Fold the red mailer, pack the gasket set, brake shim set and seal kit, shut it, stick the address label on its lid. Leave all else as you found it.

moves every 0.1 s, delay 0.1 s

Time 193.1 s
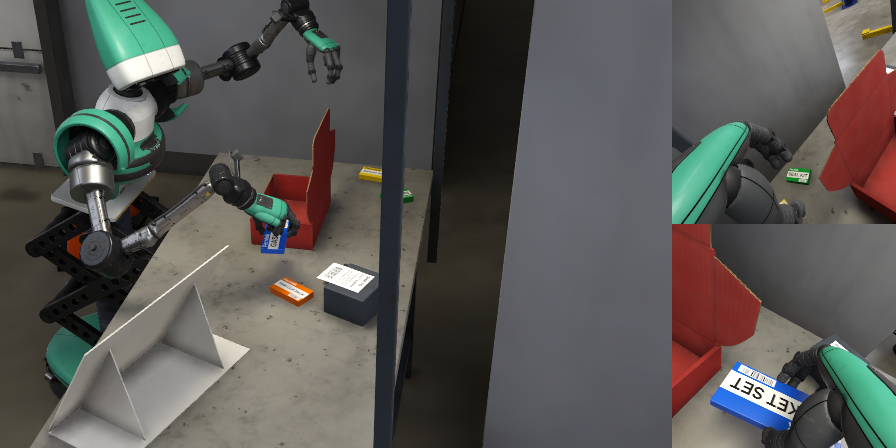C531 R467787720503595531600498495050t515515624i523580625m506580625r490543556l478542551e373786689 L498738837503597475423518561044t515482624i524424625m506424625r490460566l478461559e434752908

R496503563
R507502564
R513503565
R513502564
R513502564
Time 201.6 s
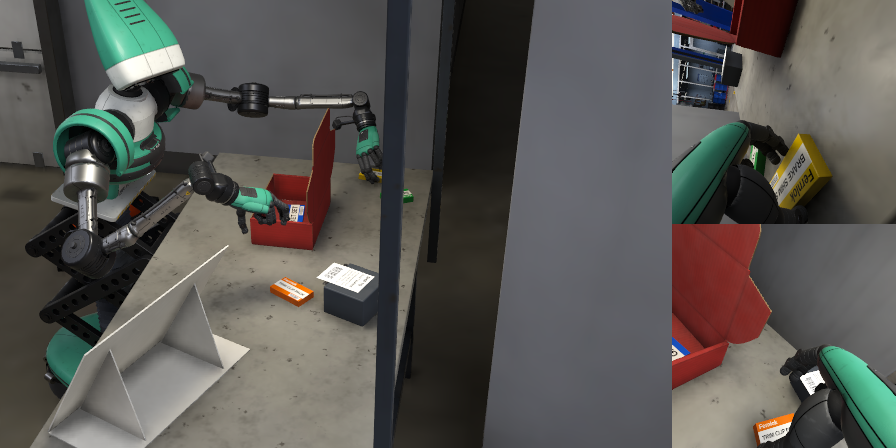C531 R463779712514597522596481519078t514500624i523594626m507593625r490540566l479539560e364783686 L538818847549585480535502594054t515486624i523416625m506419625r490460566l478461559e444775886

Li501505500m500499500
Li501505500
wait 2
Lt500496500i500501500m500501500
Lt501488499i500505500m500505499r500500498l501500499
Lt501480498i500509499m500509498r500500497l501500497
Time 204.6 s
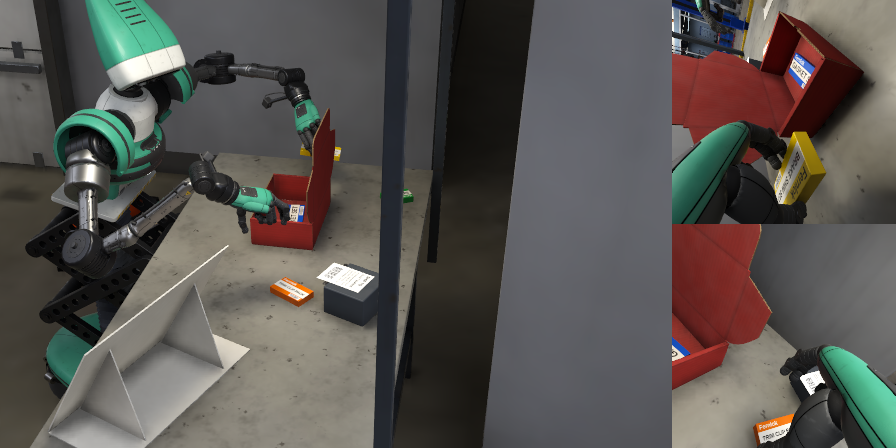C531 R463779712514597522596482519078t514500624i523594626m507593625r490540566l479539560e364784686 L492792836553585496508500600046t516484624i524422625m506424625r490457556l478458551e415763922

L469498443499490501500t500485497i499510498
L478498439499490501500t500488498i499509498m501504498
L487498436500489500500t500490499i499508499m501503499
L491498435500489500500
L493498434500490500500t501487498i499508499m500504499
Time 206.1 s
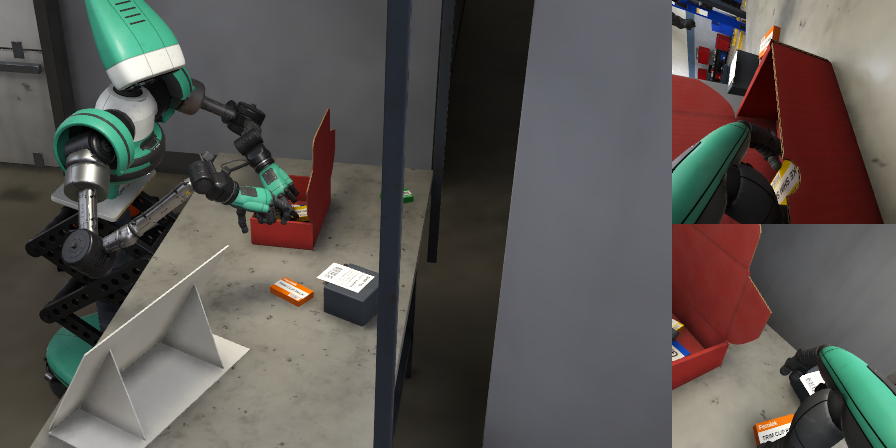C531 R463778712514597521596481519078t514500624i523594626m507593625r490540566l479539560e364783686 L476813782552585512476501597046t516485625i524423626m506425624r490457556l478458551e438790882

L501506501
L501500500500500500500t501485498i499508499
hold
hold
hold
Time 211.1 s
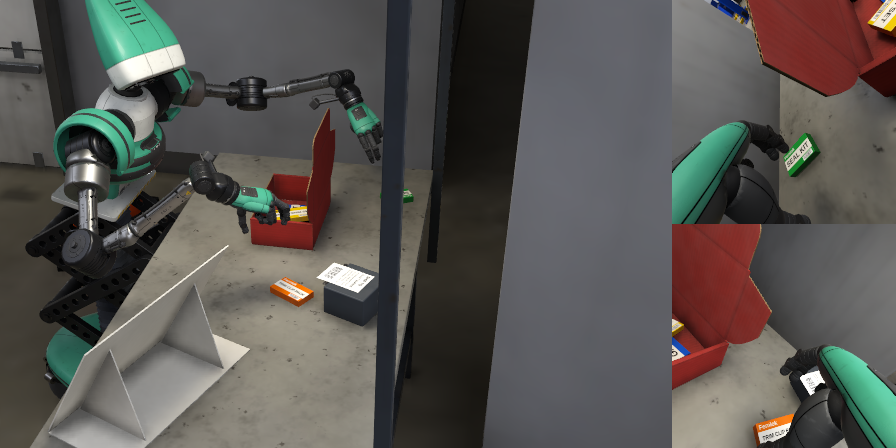C531 R463779712514597521596482519078t514500624i523594626m507593625r490540566l479539560e364783686 L533792831532594508472501596072t515497625i524410625m506410625r490460566l479461560e442772892

L542506460500499501500
L533520467500499501500
L523530477
L512522488
hold
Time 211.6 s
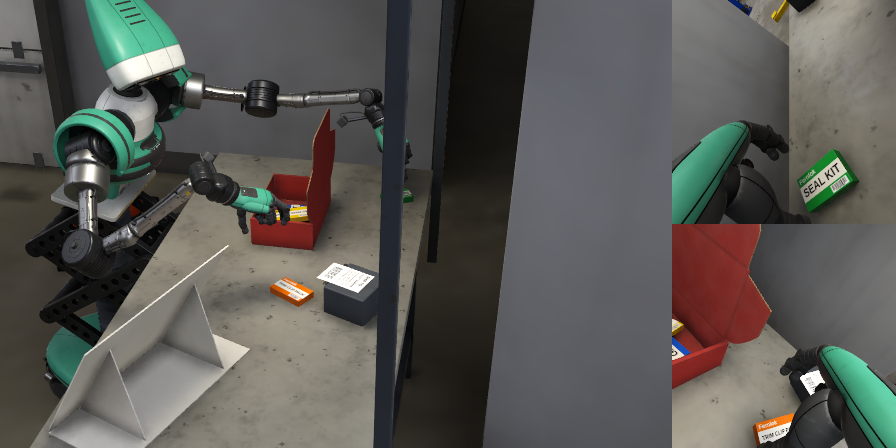C531 R463779712514597521596482519078t514500624i523594626m507593625r490540566l479539560e364783686 L550801816528596508470500596072t515497625i524410625m506410625r490460566l479461560e453763862

hold
hold
L500515499
L499528498500499500500
L499534499
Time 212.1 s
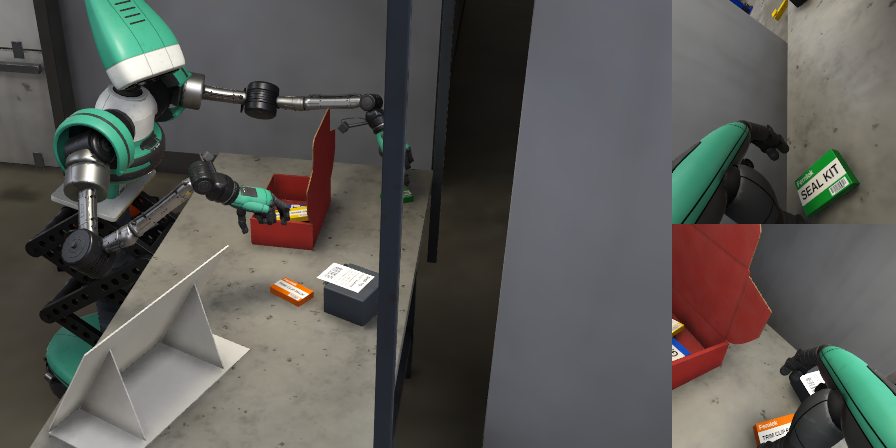C531 R463779712514597522596481519078t514500624i523594626m507593625r490540566l479539560e364783686 L550805815529595509470500595072t515497625i524410625m506410625r490460566l479461560e453763859

L499528499
L499525500
L499521500
L500513500
L500505500
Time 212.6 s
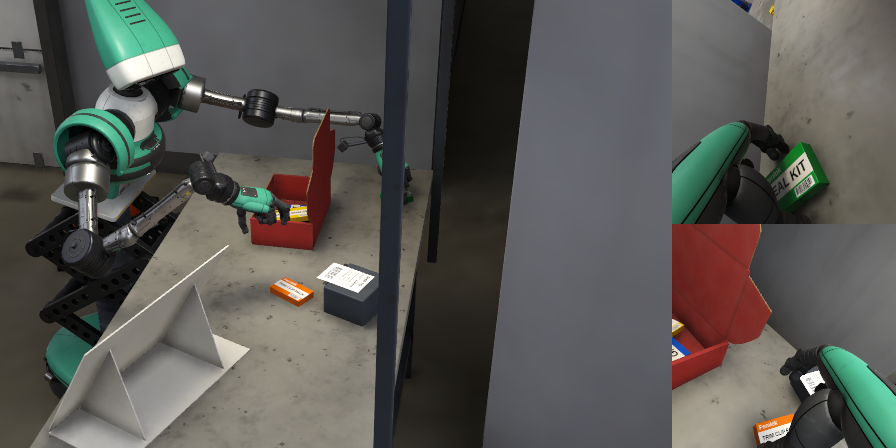C531 R463779712514597522596482519078t514500624i523594626m507593625r490540566l479539560e364783686 L550818815530595509470501595071t515497625i524410625m506410625r490460566l479461560e452769858

hold
hold
Lt500499500i501503500m500503500
Lt500493500i500509500m500508500
Lt500490500i500513500m500512500
Lt501490500m500512500
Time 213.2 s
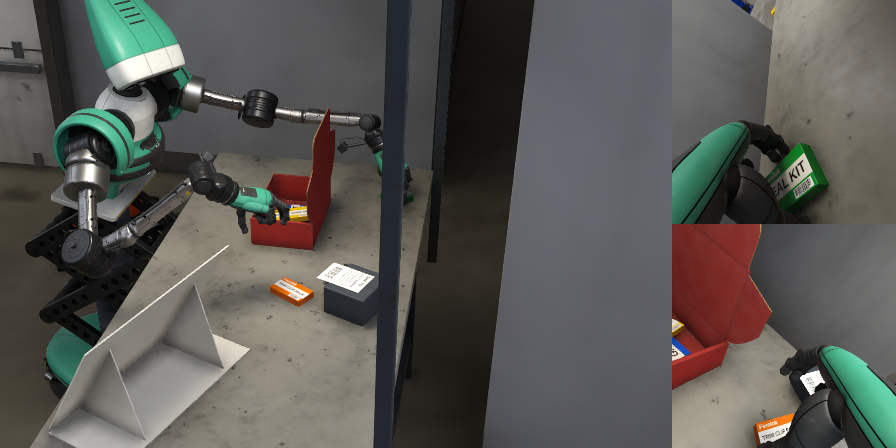C531 R463779712514597522596482519078t514500624i523594626m507593625r490540566l479539560e364783686 L550818814530595508470502595065t514494625i523412625m506416625r490460566l479461560e452769858

Lt501490500i501511500m500505500
Lt500497500i501505500m500503500
Lt500503500i501505500m500501500
Lm500501500
Li500505500
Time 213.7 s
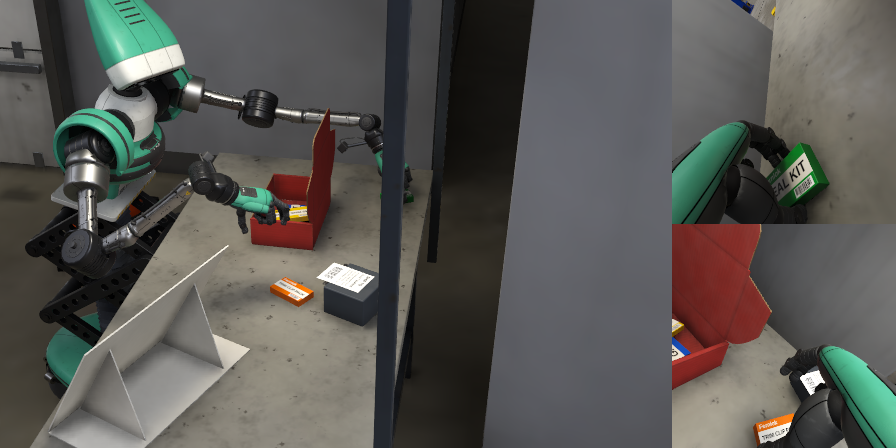C531 R463779712514597522596481519078t514500624i523594626m507593625r490540566l479539560e364783686 L550818814530595508470502595051t515488625i523420625m506423626r490460566l479461560e452769858

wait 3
Lt500495500i500502500m500503500l500500499
Lt501487499i500506500m500506499r500499498l500500498
Lt501480497i500510499m500510497r500500497l501500497
Lt501481497i500512499m500511497r500500497
Lt500481496i500512498m500515496r500500497l501499497
Lr500500497
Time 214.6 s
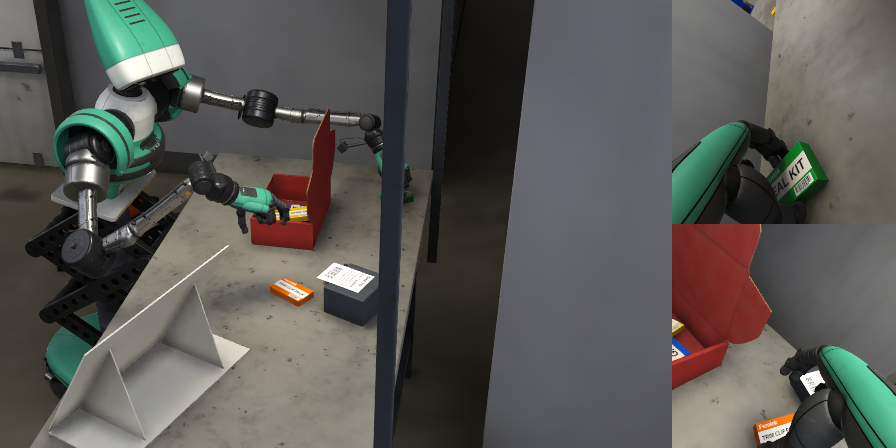C531 R463779712514597522596481519078t514500624i523594626m507593625r490540566l479539560e364783686 L550818814530595508470502595045t516484624i523423625m506424626r490460563l479461557e452769858

Lr500500497l500500498
Lr500500497l500500498
hold
Li500509499r500499497l500499498
L500494502
L500477502
L500455501t500481497i499508499m500513496r500499499l500499498e504483510
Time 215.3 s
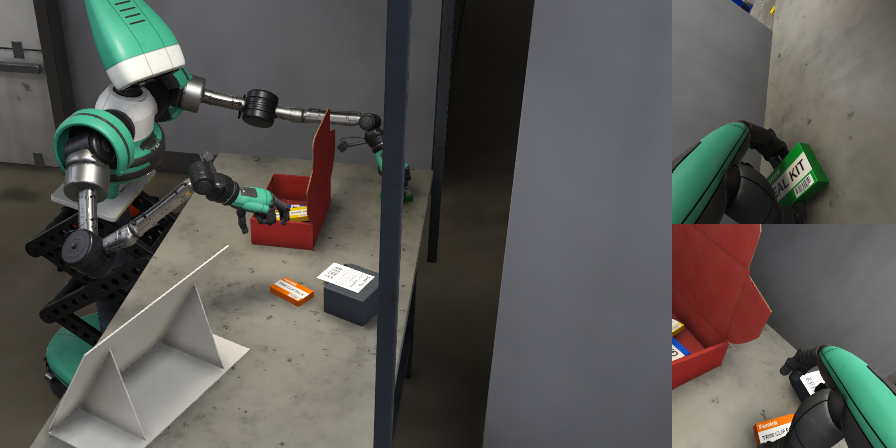C531 R463779712514597522596482519078t514500624i523594626m507593625r490540566l479539560e364783686 L550817815529595508469501595044t515485624i524425625m506426626r490459557l478459552e452769858

L498440501t500482497i499506499m500512497
L491441508t500483497m499511497r500499499
L479454519t500484497i500505499m499510497r499498499
L467472532t500485498
L457488540
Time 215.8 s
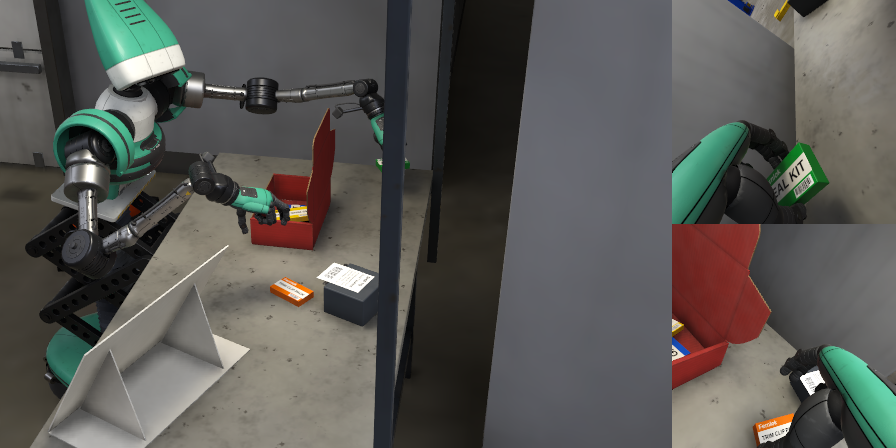C531 R463779712514597522596481519078t514500624i523594626m507593625r490540566l479539560e364783686 L545792819530595509469501595045t515485624i523425625m506426626r490457556l478458551e452764868

L451498543
L447502541500499501500t500484498e465513564
L444500536t500483497
L440499529m500511497
L437499519t500483498
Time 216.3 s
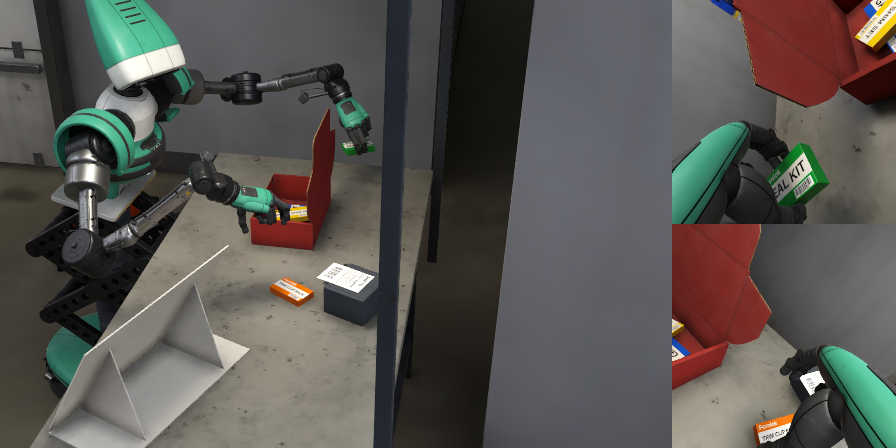C531 R463779712514597522596482519078t514500624i523594626m507593625r490540566l479539560e364783686 L520790839530595509468501595045t515485624i524425625m506426625r489457556l478458551e438771900

L436499504
L438499488
L444499470
L452500456500500501500
L461501447t500485498m500510498
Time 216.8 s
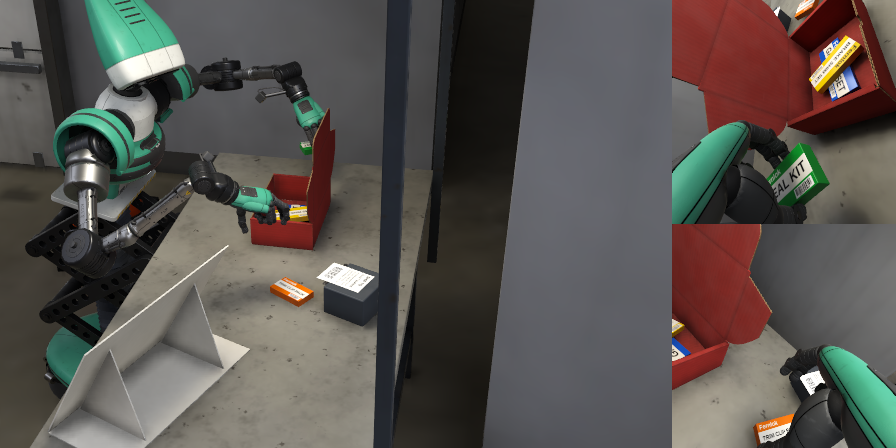C531 R463779712514597522596481519078t514500624i523594626m507593625r490540566l479539560e364783686 L490789834530595509468501595045t515485624i524425625m506426625r489457556l478458551e421767917

L471501442500499501500i499504500e530518469
L481501438
L488502435t500486498m499509497
L491502434t500487498i500504499m499508497
L493505436t500489499i500503500
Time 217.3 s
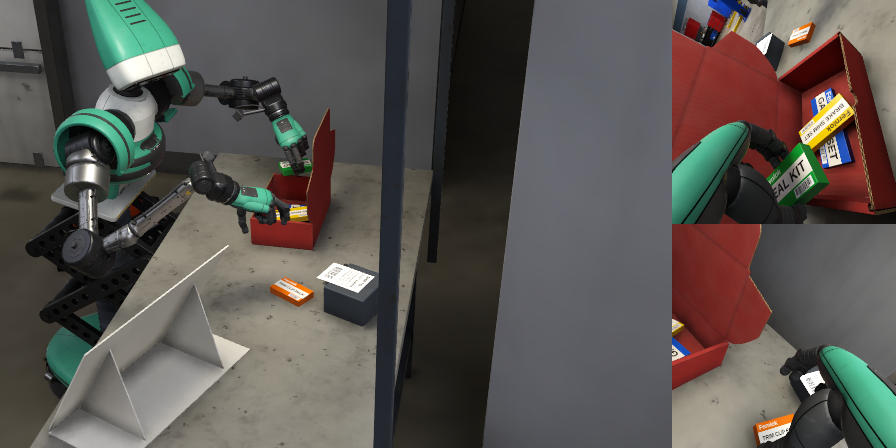C531 R463779712514597521596482519078t514500624i523594626m507593625r490540566l479539560e364783686 L478790804529595510467500594045t515485624i523425625m506426626r489457556l478458551e436776900

L494512442
L497524455499500500500t500486498i500504499m500509497
L501538475t500485498i500505499
L503544492i500504499
L502538501t501483497i500505499m500510497
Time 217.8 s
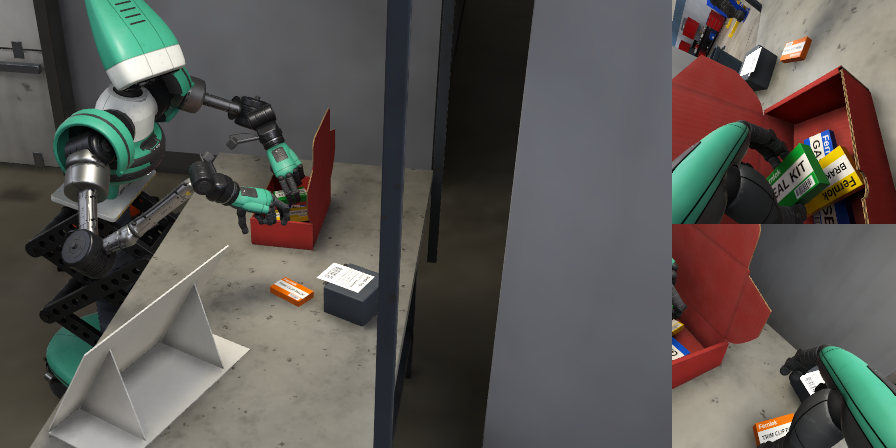C531 R463779712514597522596482519078t514500624i523594626m507593625r490540566l479539560e364783686 L476802782529595510467500594045t515486624i524425625m506426625r489457556l478458551e444782878

L501525502
L500513501
hold
Lt501481497i499505499
Lt501480497i499506499m500511497
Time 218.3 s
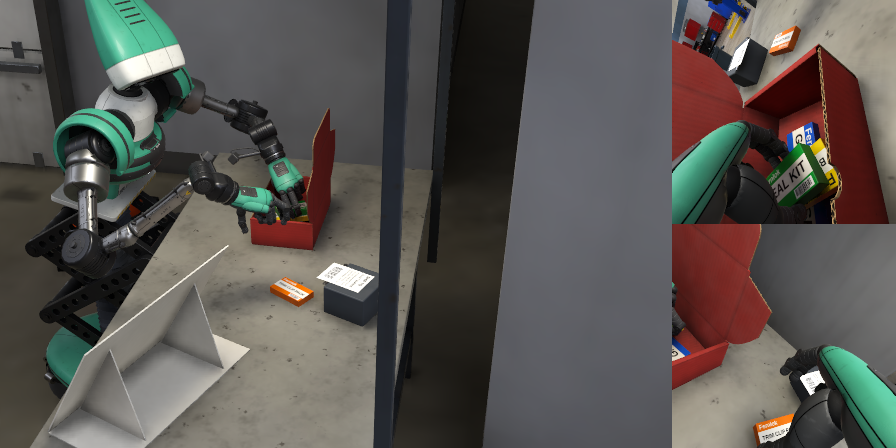C531 R463779712514597522596482519078t514500624i523594626m507593625r490540566l479539560e364783686 L477810782529595509467501595045t515486624i523426625m506426625r489457556l478458551e441787880

L500500500500500500500
hold
hold
hold
L500500500
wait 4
Lt500489499i500503500m500506499
Lt500499500i500501500m500501500
Lt500501500i500499500m500499500
Lt500501500i500498500m500498500
Lt500501500i500498500m500498500
Lt500502500i500497500m500498500
Lt500507500i500492500m500491500r500501502l500501501
Lt500510500i500487500m500486500r500502506l501502505
Lt500507500r500501504l501502504
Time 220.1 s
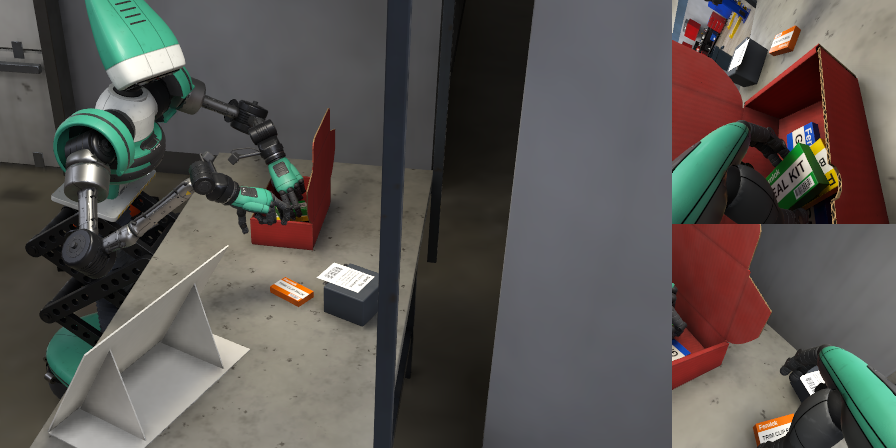C531 R463779712514597522596482519078t514500624i523594626m507593625r490540566l479539560e364783686 L477810782529595509467501595059t515492624i523418625m507419625r490458557l478459551e441787880

Lt500503500i500494500r501503504l501501506
Lr501502504
Ll500500504
Lr500500502
Lr500500502
hold
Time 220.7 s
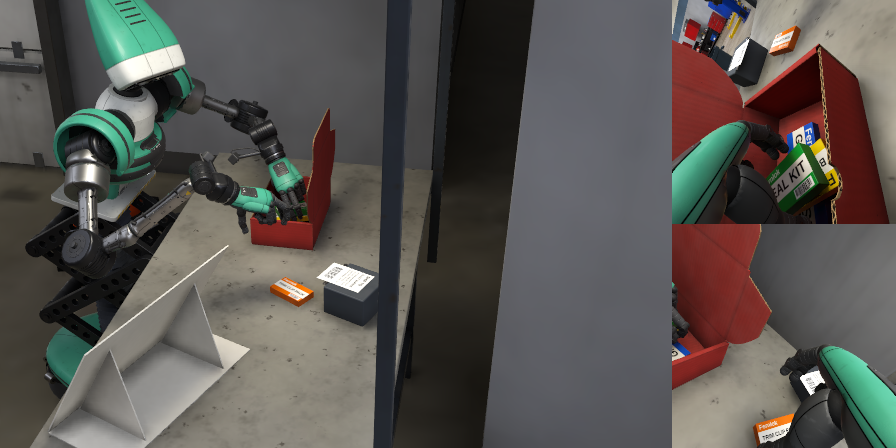C531 R463779712514597522596482519078t514500624i523594626m507593625r490540566l479539560e364783686 L477810782529595509467501595073t515497624i524410625m507410625r491461565l478460559e441787880

Lr500499501
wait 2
R501500499 L502499499 B499500501
R504500498 L504499498 B496499502
R506499497500501500500 L507499497 B492499503
R507499496 L509499496501501500500 B489499503
R508499496 L511499495 B487499504
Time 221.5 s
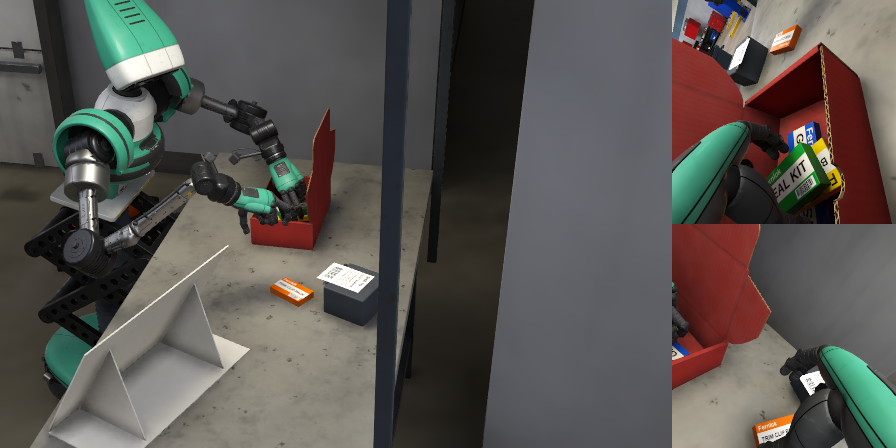C531 R464779712514597522596482520078t514500624i523594626m507593625r490540566l479539560e364783686 L477810782529595509467501594073t515497624i524410625m507410625r491460566l478460559e439787880

R510500496500501500500 L512500494500501500500 B486498505
R511500495 L513500493 B485498506
R510499494 L513499494499501500500 B486498505
R509499495500501500500 L511499495 B487498504
R507499497 L509500497500501500500 B490498503
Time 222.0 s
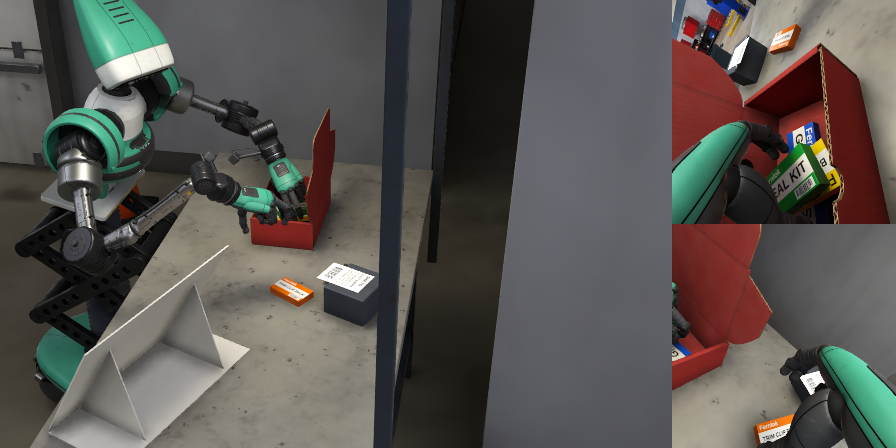C531 R463779712514597522596482520078t514500624i523594626m507593625r490540566l479539560e364783688 L477810782529595510467500594073t515497624i524410625m507410625r491460566l478460559e433786878

R506501498 L506500497 B493499503
L504500498 B496500502
hold
hold
hold
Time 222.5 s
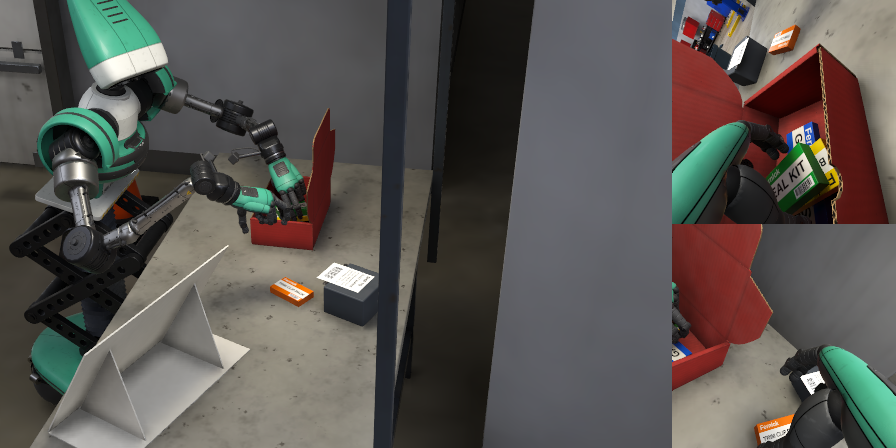C531 R463779712514597522596482520078t514500624i523594626m507593625r490540566l479539560e364783689 L477810782529595510467500594073t515497624i524410625m507410625r491460566l478460559e430785877

hold
Rt501503500i501497500m500496500 L498474500t500496500i500505500m500504500
Rt501509500i501491500m500490500 L497451504499499501500t500491500i500511500m500510500
Rt500512500i500489500m500488500 L500444517497496505500t500488500i500512500m500512500
R498500504500499500500t500511500i500489500m500488500 L506458534494493511500t500490500i500506500m500505500
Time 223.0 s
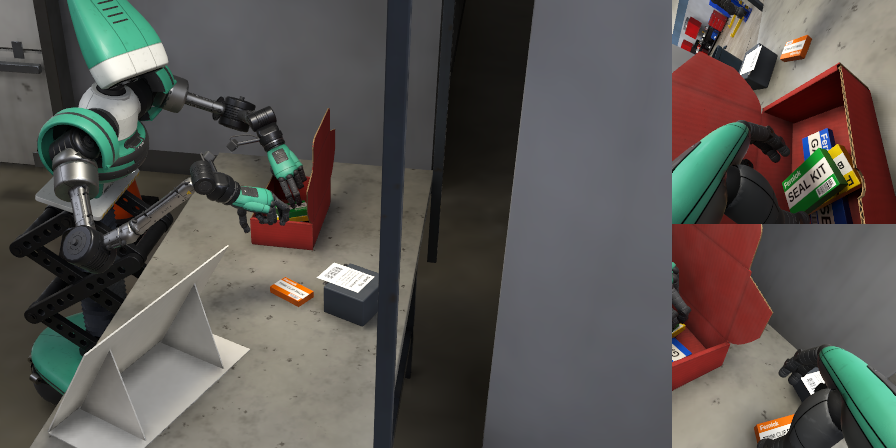C531 R463779712514597522596482520066t515506625i524587626m507586625r490540566l479539560e364783689 L476798783528596509466501594059t515491624i524418625m507416625r491460566l478460559e432782876

R493503526498495501500t500511500i500488500m500488500 L513473551491489516500t500497500i500503500m500504500
R487506550495490501500t500510500i500488500m500488500 L517485561488486519500t500502500i500500501m500501500
R483508564494487501500t500509500i500488500m500488500 L519491566487485521500t500494499i500505500m499505499l501500499
R483507565494487502500t500509500i500487500m500489500 L519492566487485521500t500499500i500501500m500501500l501501500
R487507565495487502500t500510500i500494500m500495500 L519492564487485521500t500493499i500504499m500504499e483495532
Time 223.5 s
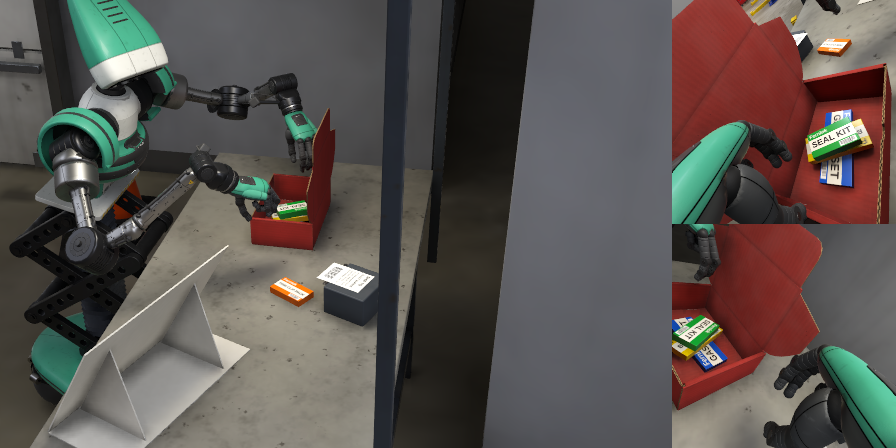C531 R458782731510598517593485534031t515522625i524569626m507567625r490540566l479539560e364784690 L482787809498600494446504584045t515483624i524424626m506423625r491460566l479460559e428779891

R492508565495486502500t500507500i500497500 L520493561487483520500t500501500i500498500m500499500
R501508567495486502500t501509497i499494498m499494498r500500499l500500499 L526494548485479516500
R509507567495487502500t500501500i500497500m500498500r499500500l500501500 L531497532484475511500
R519507563495487502500t500504499i500498499m500498499 L535498516483472507500
R527509558495486502500t501515496i499494498m500495498r500500498l500500498 L537499506483471504500
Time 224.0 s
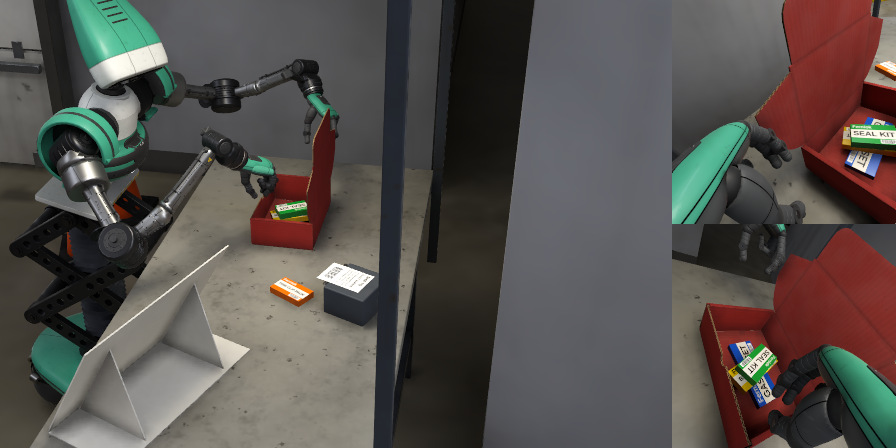C531 R457786764503600509583493555014t515532624i524560625m506560625r490540566l479539559e380787700 L495784832479590463419505558046t515483624i524423625m506423625r491460566l479461559e421778903

R538512548495487501500t500499500i500501500m500501500r500500501l501500500 L539500500483472503500
R543517537495488501500t501506498i499496499m500496499r500500499l501500499 L542501497483474503500
R532529522497492500500t499492503i501504502m500504502r500500501l500500501 L544502491484483503500
R516540509 L541502483487492502500
R505540500r500500501 L524501472492498501500
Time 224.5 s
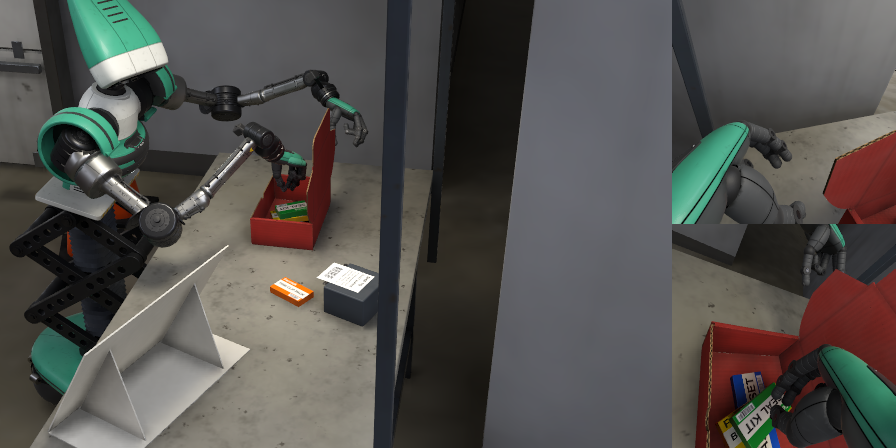C531 R474796783499600501571500571008t516536623i523559625m506559624r490540565l479539559e400784718 L516784830494574433402509520046t515483624i524423625m506423625r491460566l479461559e421783898

R501531498i500501500 L505500465
R499525499 L497499474
R499521500 L497499489
R500520499
R501520499
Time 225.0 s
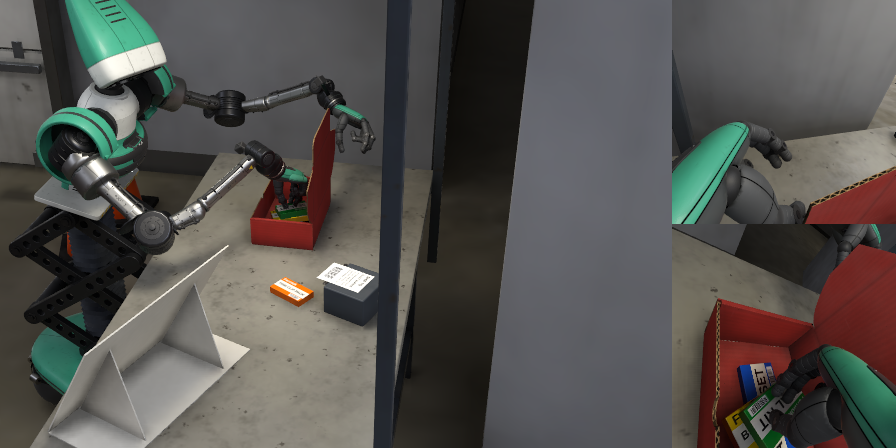C531 R474806783501600502571498571012t514534624i524561625m506562625r490540566l478539559e396789718 L518783819494571430402510518046t515483624i524423625m506423625r491460566l479461559e426784890

hold
Rt502497501
hold
Rt502496501i500501500
Rt502496502
Rt502497501i500501500 L505502500
Rt502504499i500497499m500497499r500500499l501500499 L506502500
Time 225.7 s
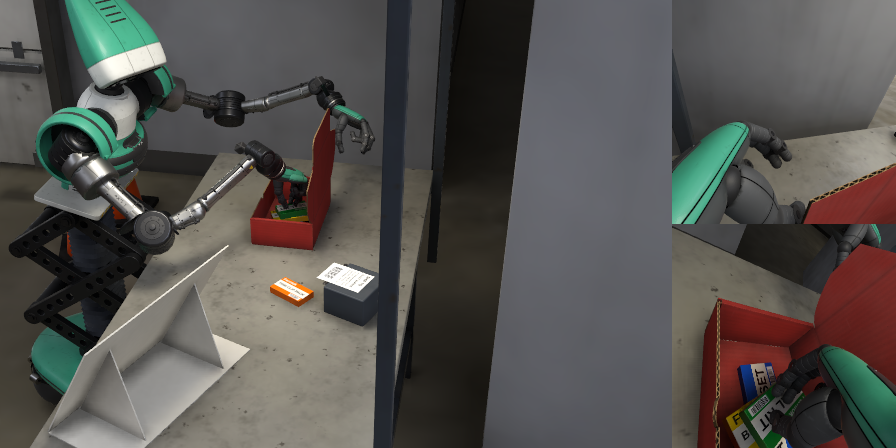C531 R474806783501600502571498571012t514533623i524561625m506561625r490540566l478539559e396789718 L518783819494571430402510518046t515483624i524423625m506423625r491460566l479461559e426784890

Rt502511497i499494498m500494497r500500497l501500497
Rt503517494i499491497m499491496
Rt503518494i499492497r500500497l501500497
Rt502515496i499496499m500497499r500500497l501500498
Rt501505499i500501501m500500501l501500498
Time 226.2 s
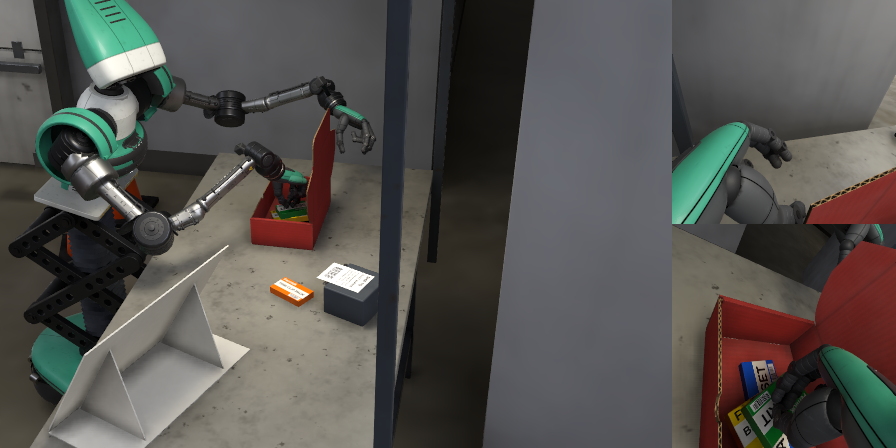C531 R474807783501600502571498571000t516544619i522552621m505553621r490540563l479539556e396790718 L519783819494571430402510518046t515483624i524423625m506423625r491460566l479461559e426784889

Rt501503500i500502502m500501501r500500497l500500498 L494502500
Rt501500501i501504502m500502501l500500498 L483504501
Rt501497502i501505503m500504502r500501497l500500498 L474504501e483507522
Rt500495503i501506503m501505502l500501498 L472502501
Rt500493503i501507503m501505502l500501499 L472501498
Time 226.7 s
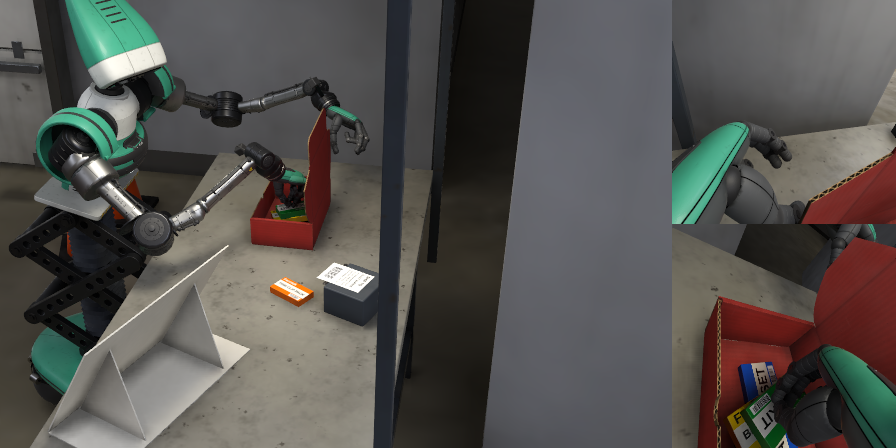C531 R474806783501600502571498571000t515544620i522552622m506554622r490540559l479539553e396790718 L513784820495571430402511518045t515483624i524423625m506423625r491460566l479461559e422786894

Rt500492503m501505502r500502500l500501500 L472501495
Ri501508503r500501502l500500502 L476501488t501503501
Rt500491504m500504503r500500503l500500503 L482501481
Rr500499503 L490501474t502505501
Rt500492503m500504502 L498501470t503505501
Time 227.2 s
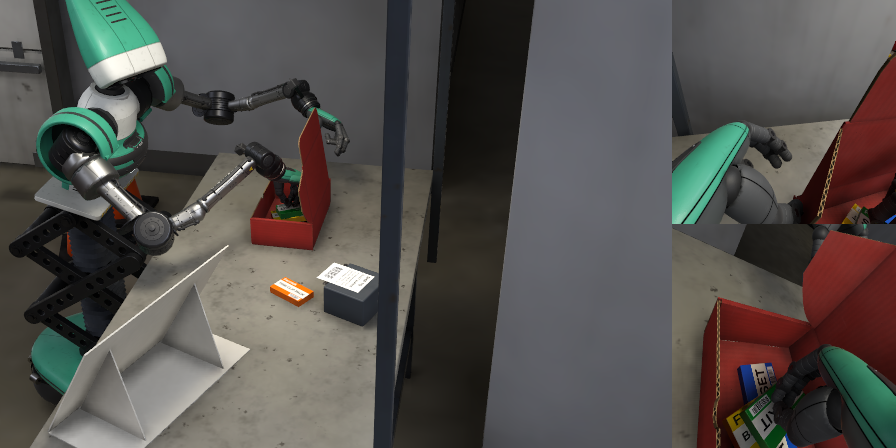C531 R474806784501600502571497571000t515543620i522553622m506556623r490541559l478540554e396790718 L499784816495571430402511518044t513481624i524423625m506423625r491460566l479461559e416788901

Rl501500501 L506502469
Rt500491503r500500501l501499501 L511503469t504503500
Rm500504502r500500502l501499502 L510502477
L507502488t503500500
Rt500490503 Lt503498500
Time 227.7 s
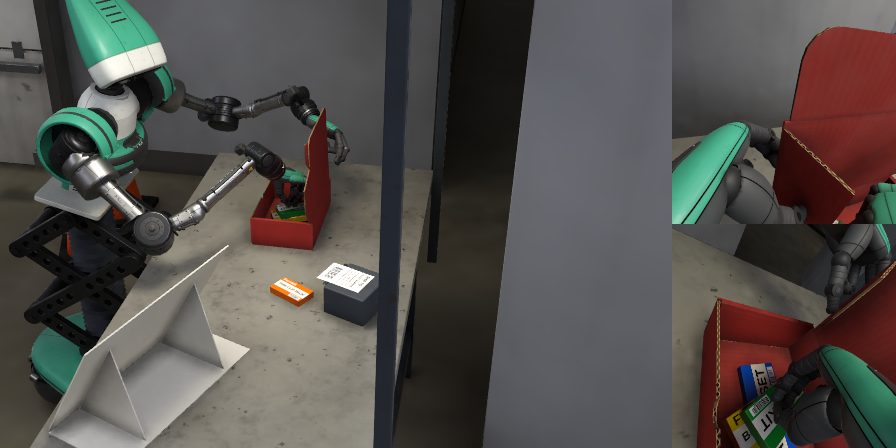C531 R474806784501600503571497571000t515543621i522554623m506557623r490541562l479540556e396790718 L500784803494571430402510519050t515487625i524423625m506423625r491460566l479461559e422789892

Rr500500501l500500501 Lt502497500
hold
Rt500493503m500503502 Lt500499500i500504500m500503501
Rt501495503i501505503m500502502r499500499l500500499 Li500505500m500504501
Ri501505502r499500497l500500498 Li500505500m500505500
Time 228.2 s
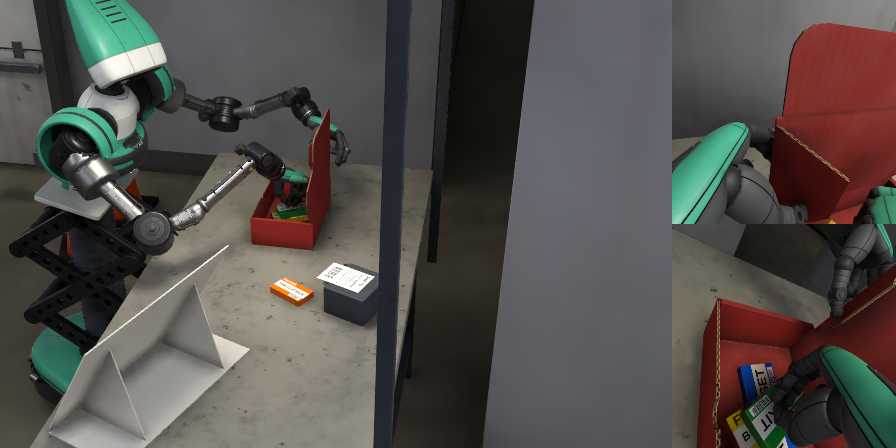C531 R474806784502600503571497571000t515542620i522553622m506556623r491541564l479539558e396790718 L501784802494571430402510519048t516486625i524424625m506423625r491460566l479461559e422789891

Li500505500m500506500
Rt500493503i501506502m500503502r500501498l500501498 Li500505500m500506500
Rt500492503i501506502 Li500505500m500505500
Ri501506502m500504502 Li500505500m500506500
Rt500491503r500500501l501500501 Li500505500m500506500
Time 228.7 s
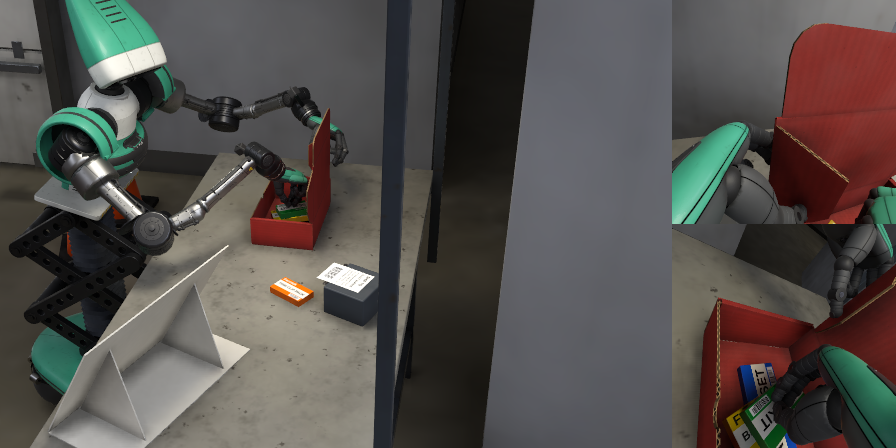C531 R474806783502600503571497571000t515543621i522554623m506557623r490541561l478540555e396790718 L501784802494571430402510519039t515486625i524432625m506432626r491460566l479461559e422789891

Ri501506502r500499502l501499502 Li500505500m500506500
Rr500499502 Li500505500m500506500
Rt500490503r500500502l500499502 Li500505500m500506500
Li500506500m500506500
Rr500500501 Li500506500m500506500
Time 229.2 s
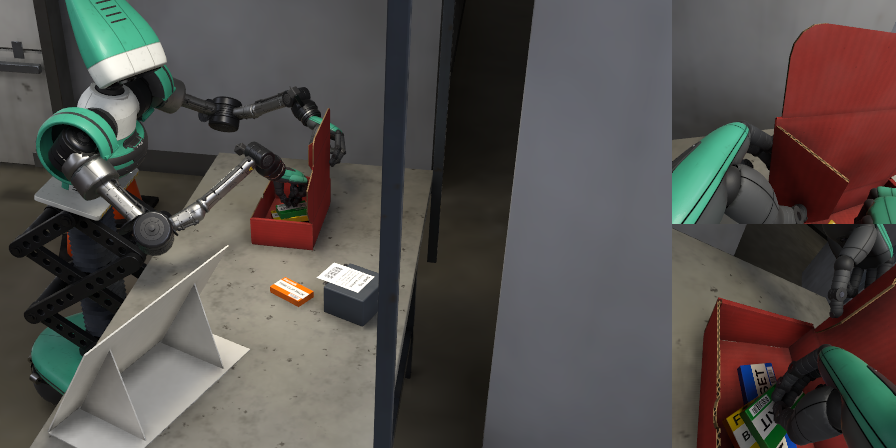C531 R474806784502600502571497571000t515543621i522554623m506557623r490540563l479539557e396790718 L501784802494571430402510519031t515486625i524440626m506441626r491460566l479461559e422789891

Rr500500501 Li500506500m500506500
Lt500492499i500502499m500502498
Lt502475496i498507496m499507495r499500499l500499499
Lt503461490i497513493m499513491r499500497l500500497
Rl500500501 Lt504461486i496518491m499518489
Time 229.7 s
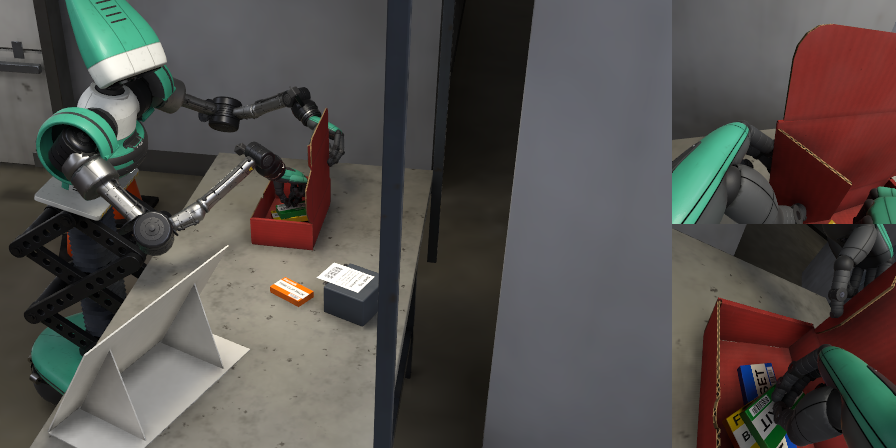C531 R474806784502600503571497571000t515543621i522554623m506557623r490541564l479539558e396790718 L501784802494571430402510519021t515482624i524445625m506446625r490460565l479461559e422789891

Lt503478492i497515493m498515491r500500497l501500497
Lt503477491i496517493m497518491r500500497
Lt503476490i495517493l501499498
Lt502476491i494516494m498517492r500500497l500500498
Lt502479492i496513494m498515492l500500498
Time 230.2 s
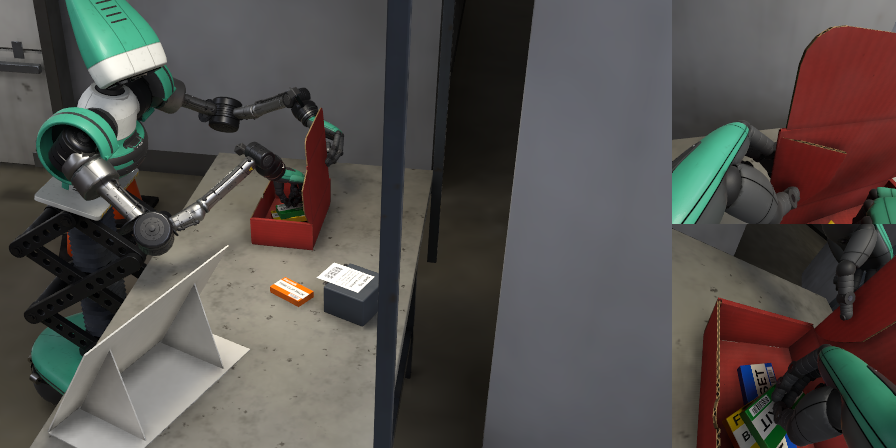C531 R474806784502600503571497571000t515543621i522554623m506557623r490541564l478539559e396790718 L501784801494571430402510518001t515468622i523453623m506453623r490460561l479461555e422789891

Lt503474490i495515493m498516490r500499497l500500498
L502502501t502482495i497509496m499510494r500500499
L502502503t500495499i499502499m500502499r500500501l500500501
L502502504t500500499i500499500m500499500
L502502505t500501499i500498499m500499499
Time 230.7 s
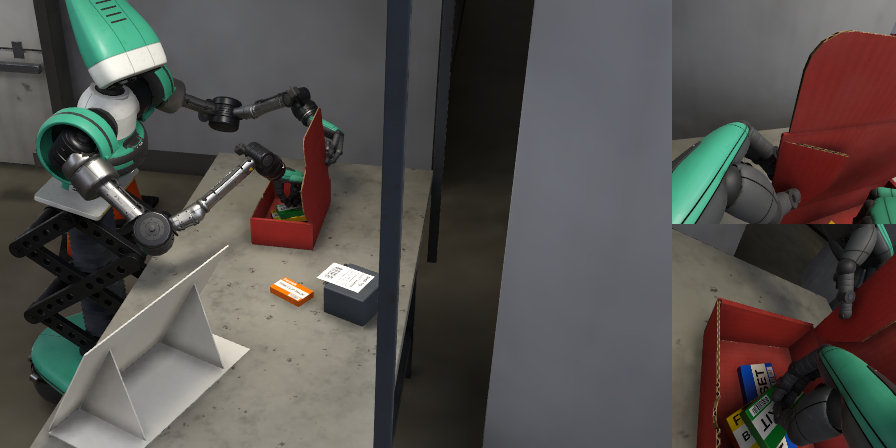C531 R474806783502600503571497571000t515543621i522554623m506557623r490541564l478539559e396790718 L501784802494571430402511519003t515470623i523453625m506453625r490460559l478460553e422789891

L502502506t500502500i500498500m500499499
L503502508t500501500m500499499
L503502510t500503500i501490501m501492499r500500502l501500502
L504502514t500508500i502483499m500483499r500500503l501501502
L504502520t500508501i501479500m500480499r500500504l501501503
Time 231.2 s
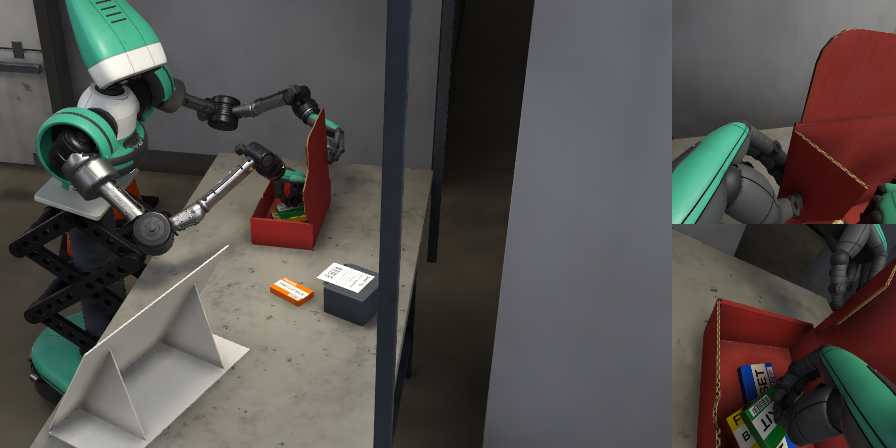C531 R474806784502600503571497571000t515543621i522554623m506557623r490541564l478539559e396790718 L501784806494571430402510518017t515476623i524444625m506445625r490460561l479461555e421789893

L504502532t500505501i499490500m500488501r500499503l500500502
L502502536t500499501i499498501m500497501r500500502l500500502
L502501524t500496500i499503500m500502501r500500502l500500502
L502501508t500494500
Lt500495500
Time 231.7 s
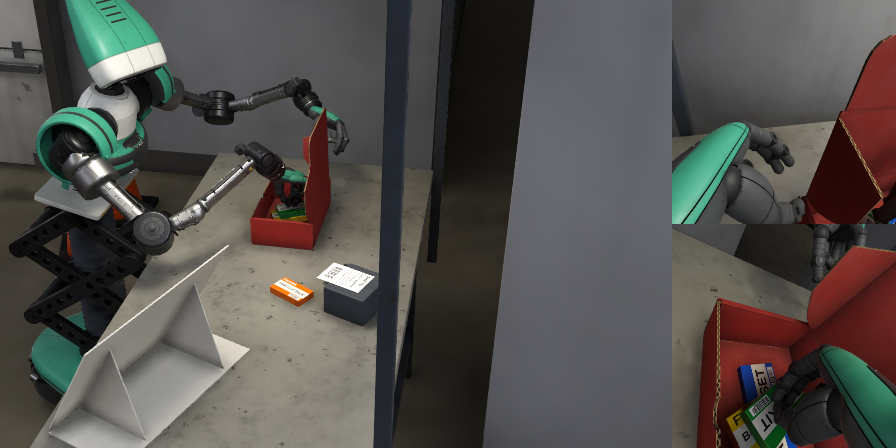C531 R474806784502600502571497571000t515543621i522554623m506557623r490541564l478539559e396790718 L501784819494571430402510518034t515480624i524431625m506431625r490460565l479461559e416788901

Rl501500499 Lt500496500r500500501
hold
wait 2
L502503499
hold
hold
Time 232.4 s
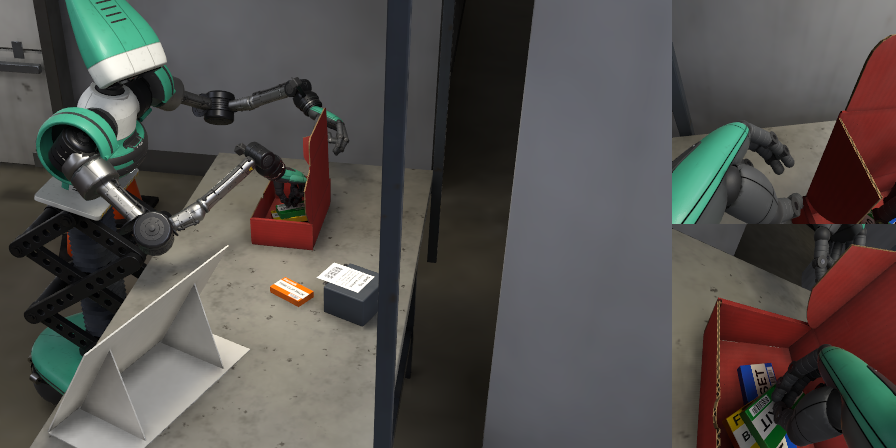C531 R474806784502600503571497571000t515543621i522554623m506557623r490541564l479539558e396790718 L501784819494571430402510518029t515475624i524432625m506431625r490460566l479461559e416788901

hold
R498492498i501507502m501505502 Lt500496500i500503500m500504500
R496468496t500485504i501512503m501510503l500500501 Lt500495500i500505500m500505500
R497452485502503502500t500481503i501516502m500514502r500500501 Lm500505500
R495454470505506504500t500483501i500516501m500515501r500500502l500500501 L495499501501501499500t500496500i500504500m500504500
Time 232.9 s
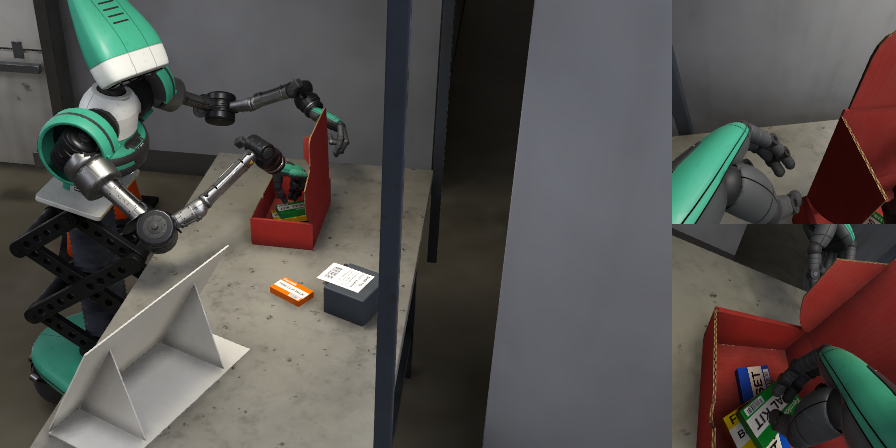C531 R474799782500600502571499570017t515531624i523563625m507564625r490541564l479539558e397788718 L502785819494571430402510518021t515472624i524435625m506435625r490460566l479461559e416788901

R495470452508509506500t500488500i500511500m500511500l500500501 L474499505507508496500t500492498i500504499m500504498r500500499
R496483441509511507500 L452500509513515493500t500499500i500502500m500501500r499500500e481489529
R496492435510512508500 L440501512516519491500t500494498i500503499m500503499e475484536
R497493434511512507500 L438502509516521490500t501485495i499507498m500508497r500500498l500499498
R497493434511513507500 L444502495517523490500t500499500i500501500m500501500r501500500l500499500
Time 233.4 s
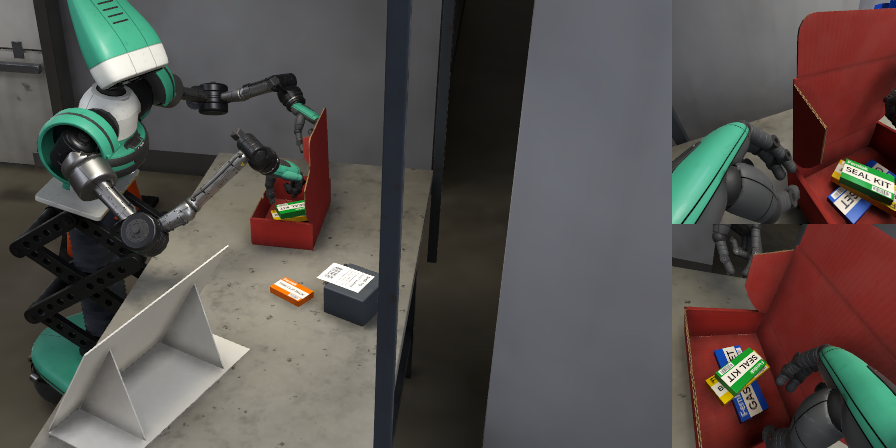C531 R471786757491598517583497556045t515517624i524577626m506578626r490541566l479539560e392784708 L483785823490583444409515539009t515465623i524440625m506440624r490460566l479461559e410784910

R500493436511515507500 L453504476519524490500t500495498i499503499m500502499r500500498l500500499
R509496446514520505500 L468506455519523491500t499510503i501495501m500495502r500500501l500500501
R521498458516525502500 L483507441517522491500i501496501
R529500472517528500500 L498507435516522491500m500496502l501500501
R532500481517529498500 L509508437516521490500t500503501i500499501r500500501
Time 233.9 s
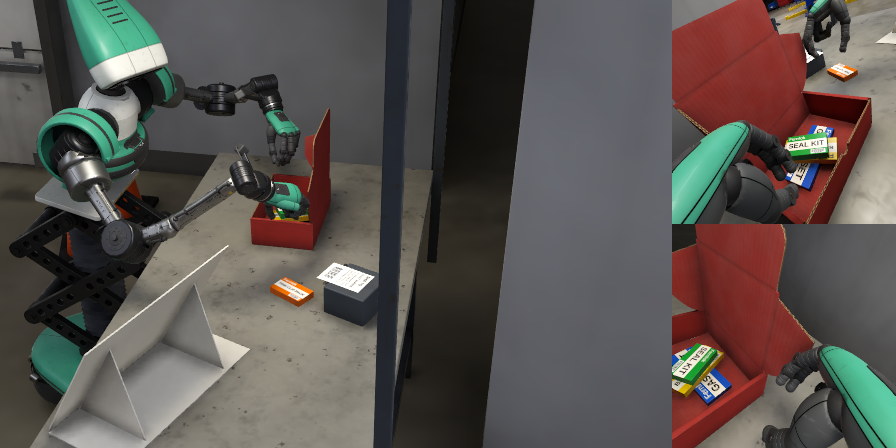C531 R476783731495590544597494524046t515516624i524577626m507578626r490541566l479539560e383784700 L466788806490597476434511575012t515466624i524439625m506440625r490460565l478461559e417783905

R536502486517528497500 L519512444515519490500
R540502488517526497500 L524519453513517492500
R544503493515517497500 L519531471508511495500
R543503502512507497500 L510541488
R532501519507502498500 L503539500500500499500
